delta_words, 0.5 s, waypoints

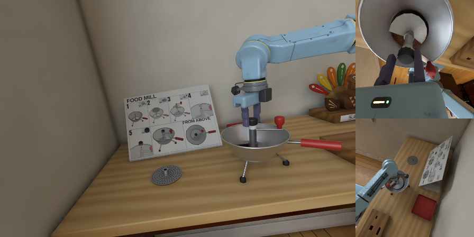R 221 176 492, -1 100 1, 86 0 51, 42. Camera 338, -4 26 96, 99 17 0

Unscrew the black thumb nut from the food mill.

R right 4 up 2 near 12 cw 42
